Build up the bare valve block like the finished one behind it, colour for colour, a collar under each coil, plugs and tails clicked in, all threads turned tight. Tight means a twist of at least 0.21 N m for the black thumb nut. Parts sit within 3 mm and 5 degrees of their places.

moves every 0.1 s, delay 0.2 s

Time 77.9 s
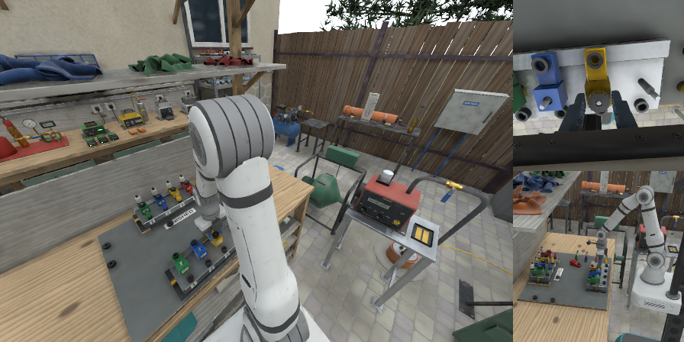C535 R458654354500600499562500579035e490523305

R500500500500437500500
R500500500500437500500
R500500500500438500500
R500500500500438500500
R500499500500438500500
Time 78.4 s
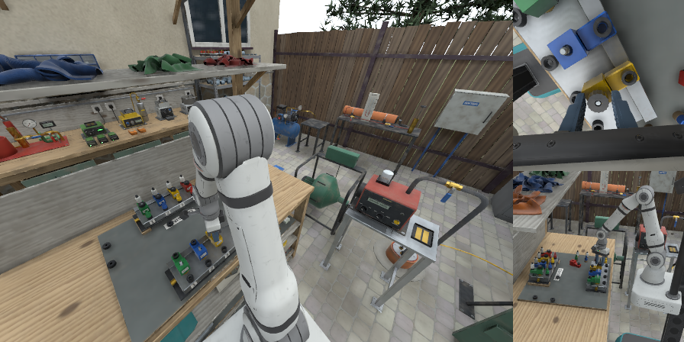C535 R458654354500600499456501590035e490523305

R500499500500437500500
R500500500500437501500
R501500500500442501484
R501500500500463500500
R500500500500485500500
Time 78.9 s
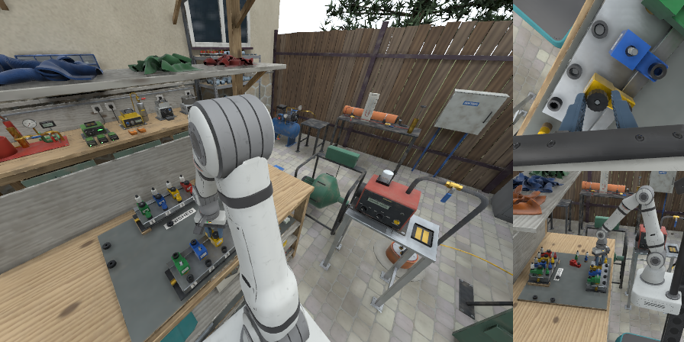C535 R458654354500600499401500488035e491523305

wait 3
R499500500500500500492
hold
hold
R499500500500525500500
R500500500500550500500
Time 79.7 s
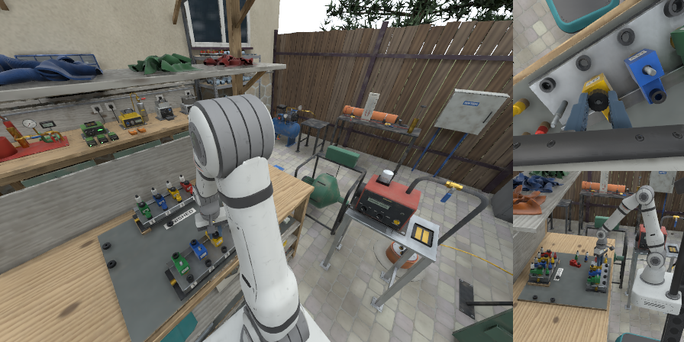C535 R458654354500600499406500466026e490523305

R499500500500562500500
R499500500500561500500
R499500500500547500500
R499500500500531500500
R499500500500523500500
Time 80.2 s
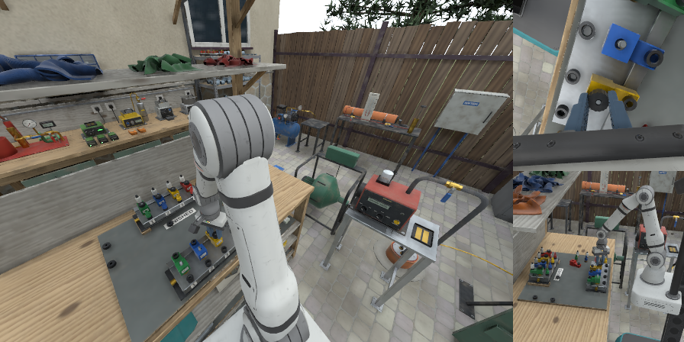C535 R458654354500600499413500550026e490523305

R499500500500521500500
R499500500500521500500
R499500500500523500500
R499500500500537500500
R499500500500552500500
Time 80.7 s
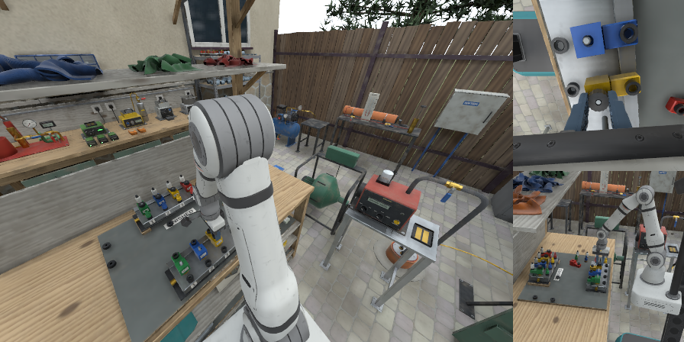C535 R458654354500600500441501580026e490523305

R499500500500561500500
R499500500500563500500
R499500500500563500500
R499500500500563500500
R499500500500563500500
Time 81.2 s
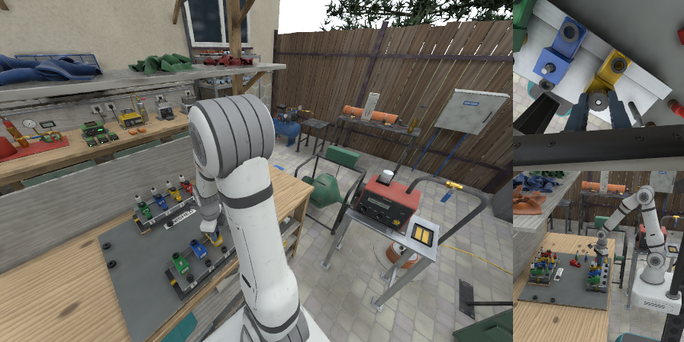C535 R459654354501600500532500595026e490523305

R499500500500563500500
R499500500500563500500
R499500500500563500500
R499500500500562500500
R499500500500562500500
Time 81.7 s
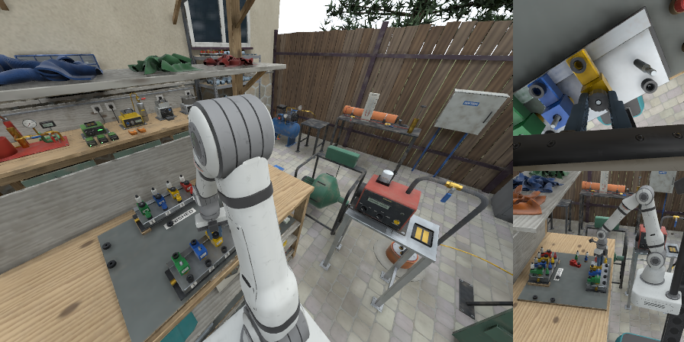C535 R458654353500600499597500523026e490523305

R499500500500563500500
R500500500500563500500
R500500500500563500500
R500500500500563500500
R500500500500562500500
